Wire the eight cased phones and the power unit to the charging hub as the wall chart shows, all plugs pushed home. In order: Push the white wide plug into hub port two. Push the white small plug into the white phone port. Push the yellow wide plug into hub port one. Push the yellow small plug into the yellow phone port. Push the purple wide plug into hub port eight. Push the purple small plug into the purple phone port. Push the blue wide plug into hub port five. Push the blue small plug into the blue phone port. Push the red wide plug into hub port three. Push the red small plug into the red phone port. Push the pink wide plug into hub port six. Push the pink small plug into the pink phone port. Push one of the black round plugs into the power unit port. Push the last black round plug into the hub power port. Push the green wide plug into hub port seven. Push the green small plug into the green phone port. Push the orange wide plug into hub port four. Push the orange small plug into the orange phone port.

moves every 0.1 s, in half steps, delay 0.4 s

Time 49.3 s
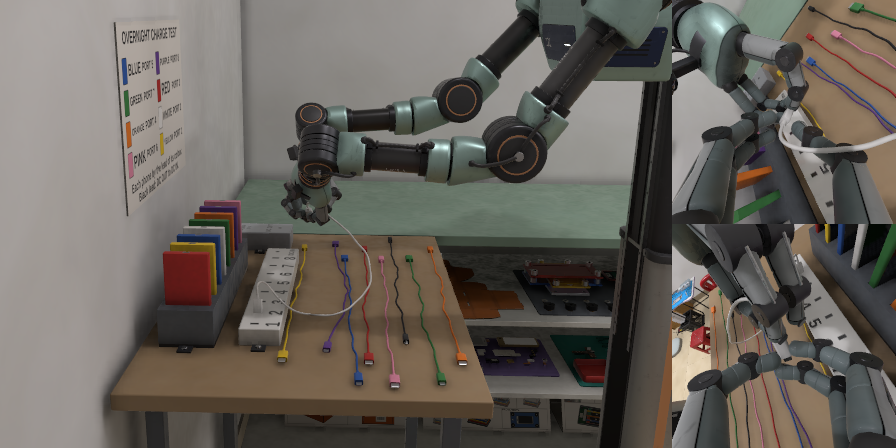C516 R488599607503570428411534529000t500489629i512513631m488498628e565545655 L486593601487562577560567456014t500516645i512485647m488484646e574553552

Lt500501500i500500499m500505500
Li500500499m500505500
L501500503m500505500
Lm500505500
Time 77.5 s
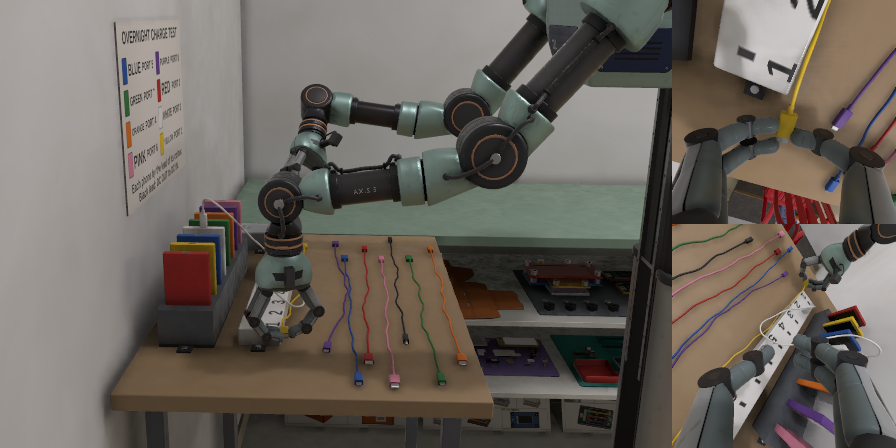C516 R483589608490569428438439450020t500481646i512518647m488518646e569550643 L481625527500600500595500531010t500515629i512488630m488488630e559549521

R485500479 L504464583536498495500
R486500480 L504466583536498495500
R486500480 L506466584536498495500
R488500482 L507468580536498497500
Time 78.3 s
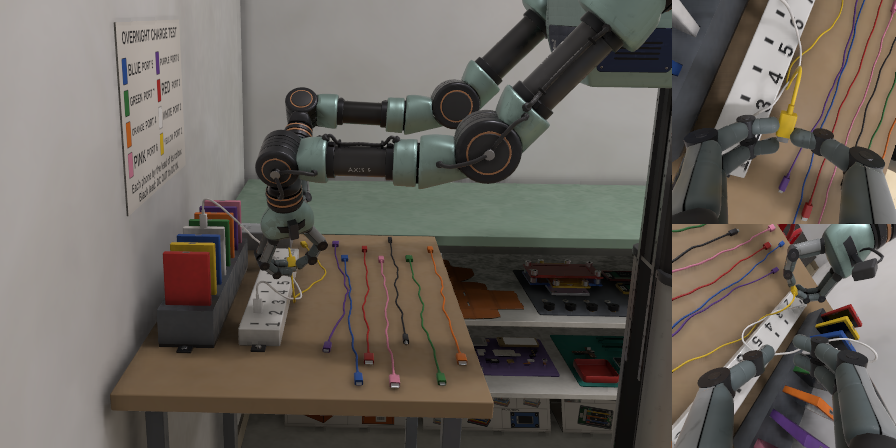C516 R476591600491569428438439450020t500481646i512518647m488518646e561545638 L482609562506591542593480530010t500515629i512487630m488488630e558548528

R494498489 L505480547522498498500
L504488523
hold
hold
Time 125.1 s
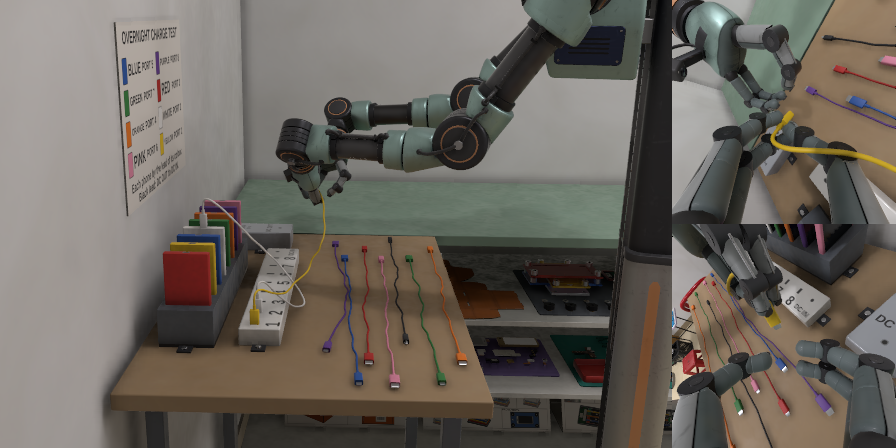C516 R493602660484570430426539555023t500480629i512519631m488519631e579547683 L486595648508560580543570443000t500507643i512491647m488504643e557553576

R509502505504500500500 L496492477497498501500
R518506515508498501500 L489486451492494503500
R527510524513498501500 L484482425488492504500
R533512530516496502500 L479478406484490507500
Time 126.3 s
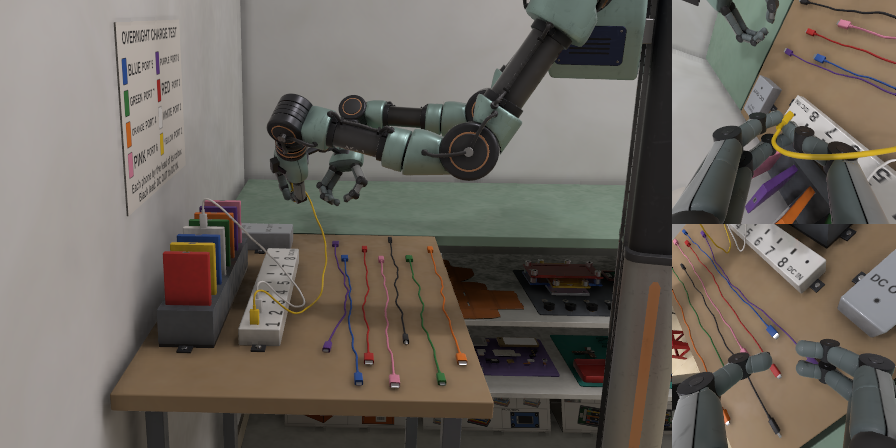C516 R503607670486582444424527559023t500480629i512519631m488519631e589554682 L477588616495573568546562436000t500507643i512491647m488504643e557555558

R541500533517498500500 L475476400483488506500
R541498533518500498500 L475476398482490508500
R542498531518500498500 L475476400483490506500
R543496534520500499500 L472476401483488506500
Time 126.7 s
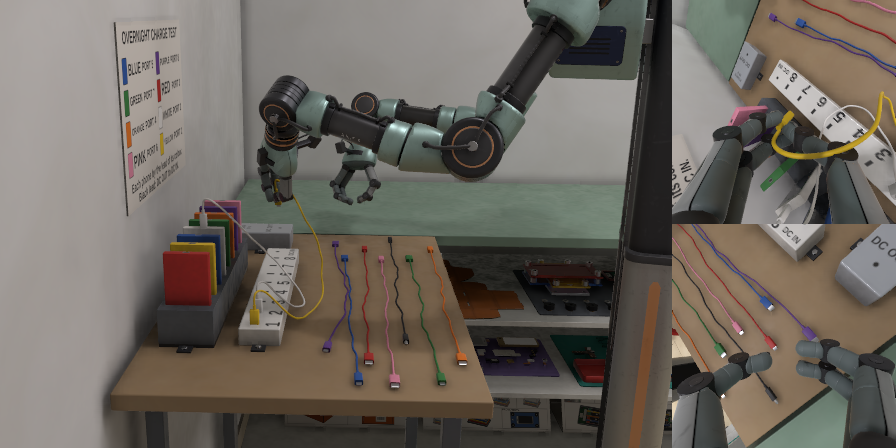C516 R511609678487589457423518561023t500480629i512519631m488519631e596558682 L470583593486581557548556433000t500507643i512491647m488504643e555552543

R543494534520500499500 L469478409483490506500
R543492532518500498500 L464486422485492505500
R544490530518500498500 L446498451490494503500
R544486530518502498500 L428510481
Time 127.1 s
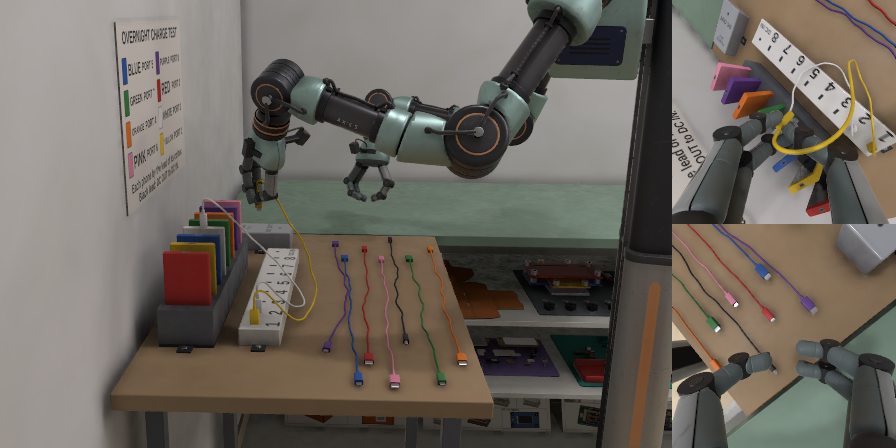C516 R520610685487594469423510563023t500480629i512519631m488519631e604561681 L464579571478587545552549430000t500507643i512491647m488504643e553547530

R544486530518502498500 L423518500
R542486529518502498500 L429522505
R536488525514502497500 L457520505
R528490517511500498500 L483514504
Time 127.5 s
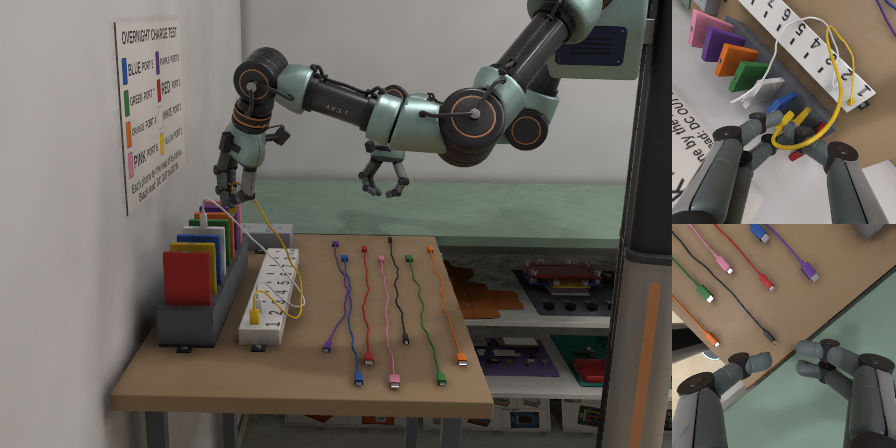C516 R529608692488598483423502564023t500480629i512519631m488519631e612564681 L454576554472590534555544429000t500507643i512491647m488504643e548540527

R517494507506500500500 L497508501
R506496500
R502498501
hold
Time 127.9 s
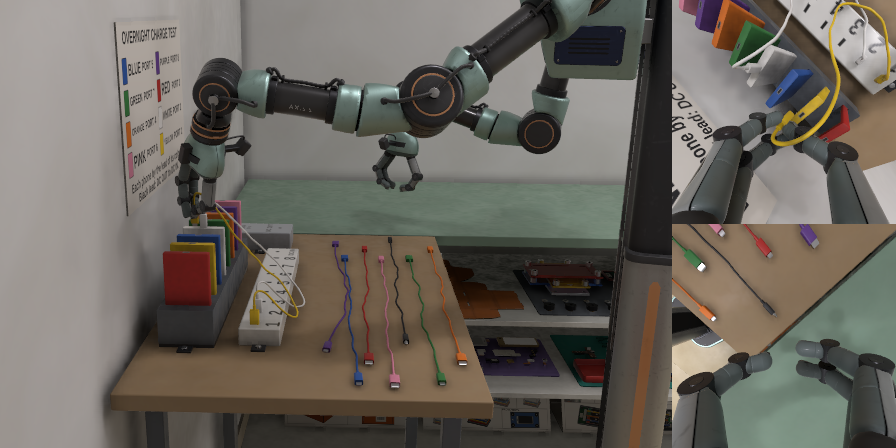C516 R537605699489599495424495565023t500480629i512519631m488519631e619565680 L439581553473590534555544429000t500507643i512491647m488504643e536532537

L503498503
L503498503499500502500
hold
L504496500
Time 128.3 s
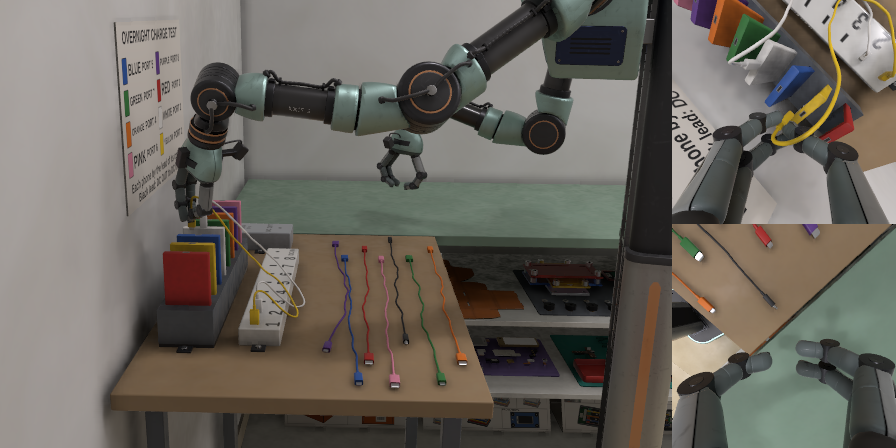C516 R539605699489599498424493565023t500480629i512519631m488519631e620565680 L439582553472590534555544429000t500507643i512491647m488504643e535532538

hold
hold
hold
hold
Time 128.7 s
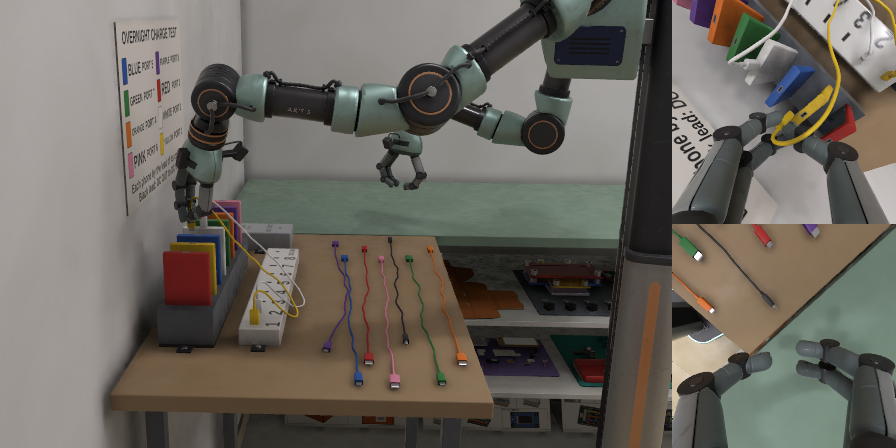C516 R539605700489599498424493565023t500480629i512519631m488519631e620565680 L439583554471590533554544428000t500507643i512491647m488504643e535532538

L504496501
L503496503
R501500503
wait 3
L504498500
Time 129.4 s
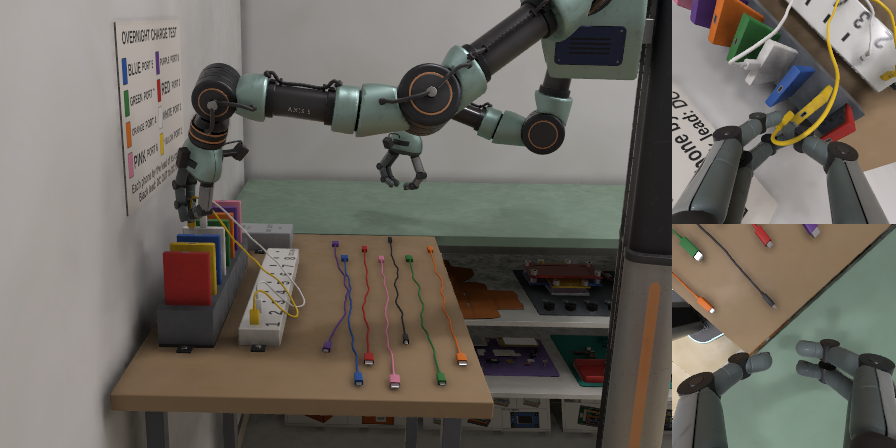C516 R539605700489599498424493565023t500480629i512519631m488519631e620565680 L439583554471590533554544428000t500507643i512491647m488504643e535532538

L506500496
L505502493498498499500
L505502493
L504502495
L505502493
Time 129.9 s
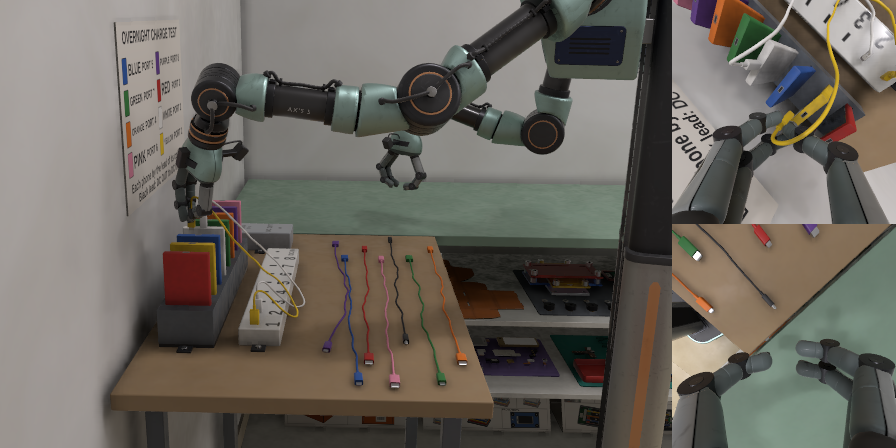C516 R539605700489599498424493565023t500480629i512519631m488519631e620565680 L439583554471590533554544428000t500507643i512491647m488504643e535533538

L505502493497500501500
L505504493
L504504495
L503506497
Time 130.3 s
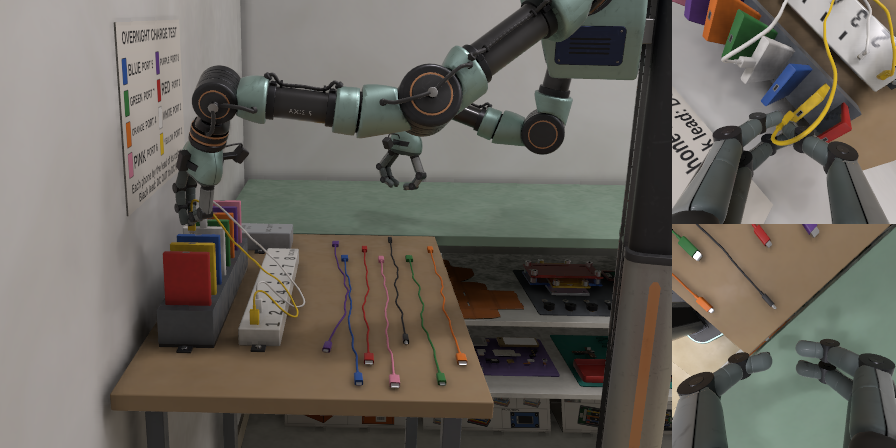C516 R539605700489599498424493565023t500480629i512519631m488519631e620565680 L439584552472590532555543429000t500507643i512491647m488504643e536533538

L504508500
L504508501
L504508501
L504506501
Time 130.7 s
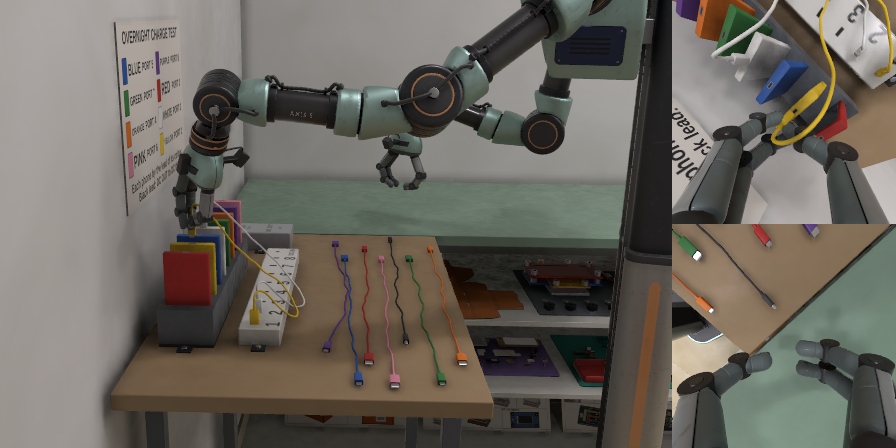C516 R539605700489599498424493565023t500480629i512519631m488519631e620565680 L439585551471590532555543428000t500507643i512491647m488504643e536533537

L504506500
L504508500
L504510500
L505514498
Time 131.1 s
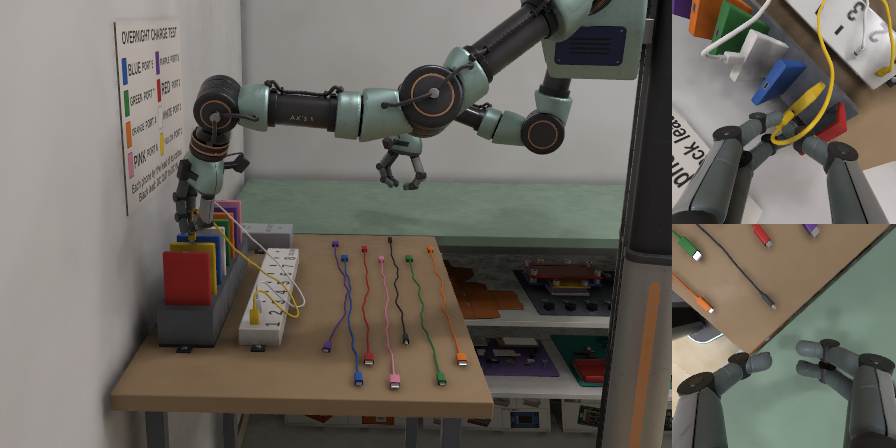C516 R539605700489599498424493565023t500480629i512519631m488519631e620565680 L439587551471590532555543428000t500507643i512491647m488504643e536533537

L505518498
L506520496499498497500
L505522498
L505524498t500477485i500529484
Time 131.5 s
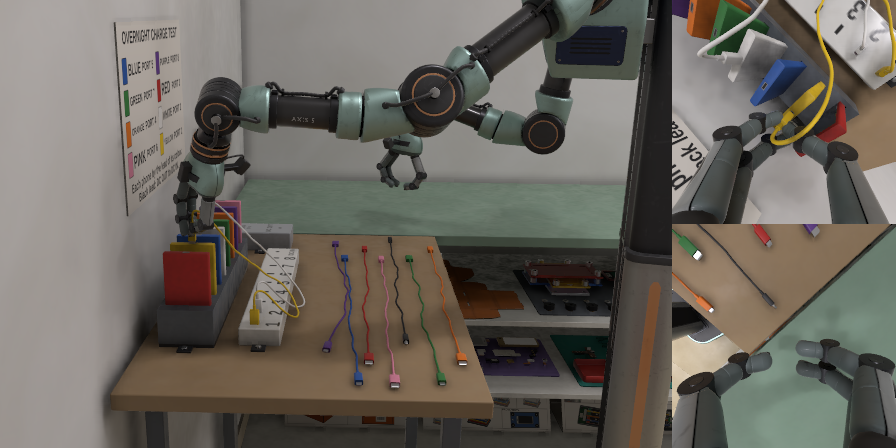C516 R539605700489599498424493565023t500480629i512519631m488519631e620565680 L439588551471590532555543428000t500506643i512491647m488504643e536533538

L506526496
L506528496
R499498497 L504528495t500477486i500529485
hold
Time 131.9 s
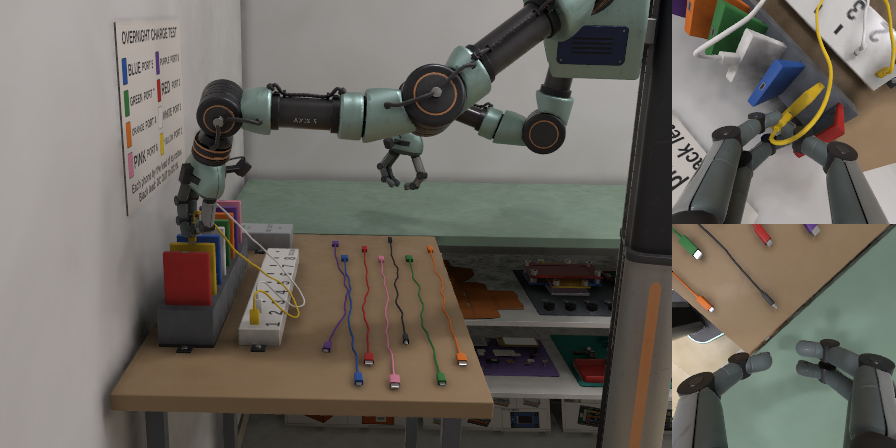C516 R540605700489599498424493565023t500480629i512519631m488519631e620565680 L440589550470590532555543429000t500505642i512490647m488503643e536533538

hold
L503522499
hold
L503514499
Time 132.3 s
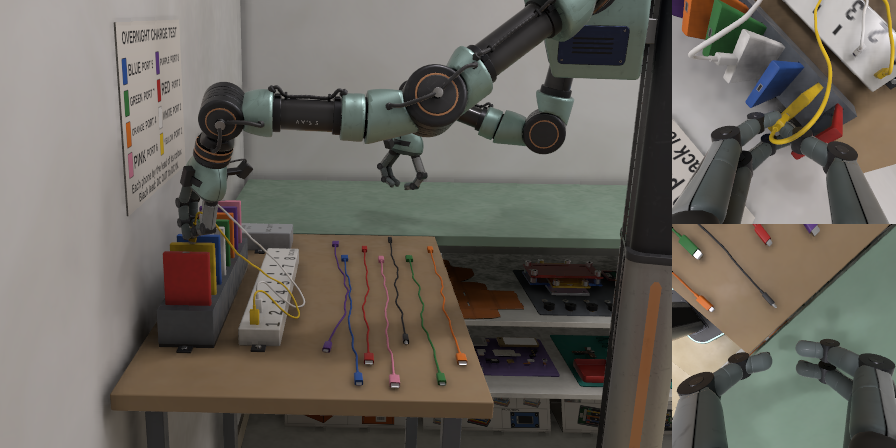C516 R540605700489599498424493565023t500480629i512519631m488519631e620565680 L440590550470590532555544429000t500503641i512489647m488504643e536533537

L502506501
L501500503
L502496505
L502496505
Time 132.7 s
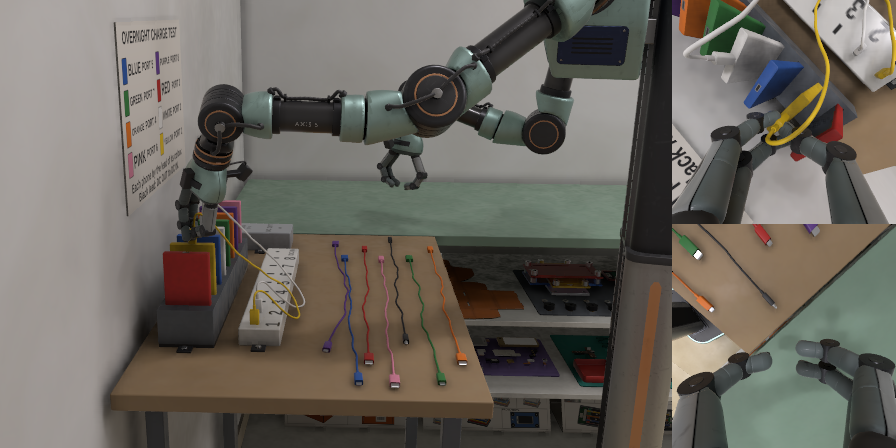C516 R539605700489599498424493565023t500480629i512519631m488519631e620565680 L440590550470590532555543429000t500503641i512488648m488504643e536533538

hold
L504500501
L504504500
L505508498
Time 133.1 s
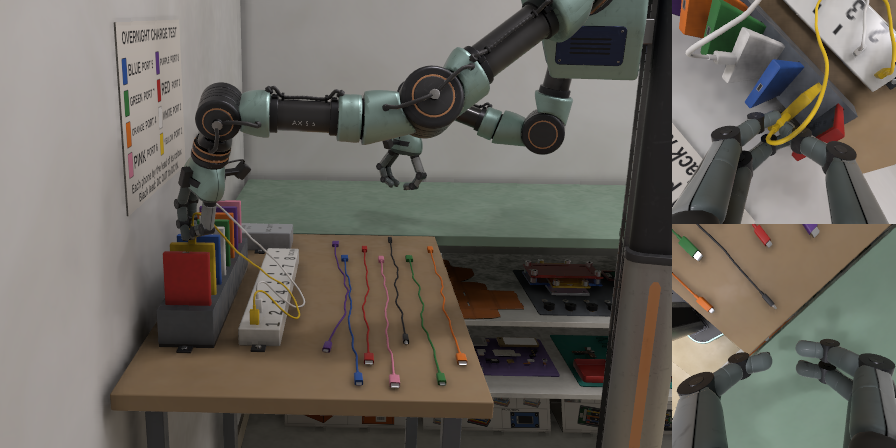C516 R539605700489599498424493565023t500480629i512519631m488519631e620565680 L440590550471591531556542428000t500503642i512489648m488504643e536534538

L505512498
L505514498
L505518498
L505520498
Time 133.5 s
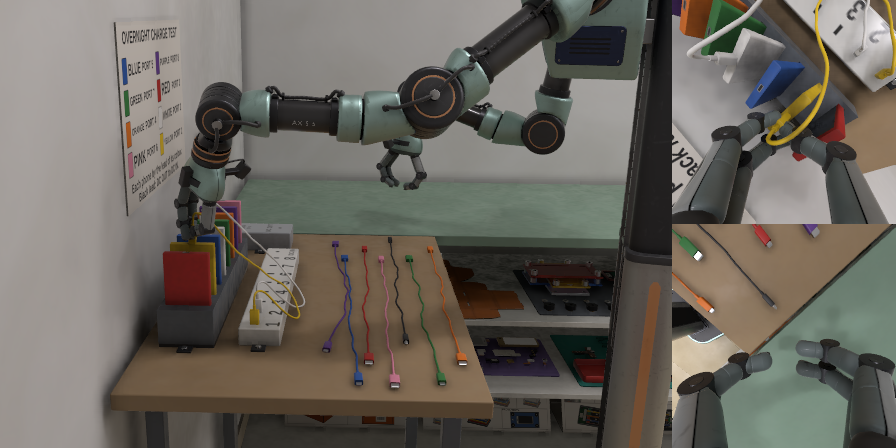C516 R539605700489599498424493565023t500480629i512519631m488519631e620565680 L440590551471591531556542428000t500503642i512489648m488504643e536534538

L507522498
L507524498
L507526498
hold
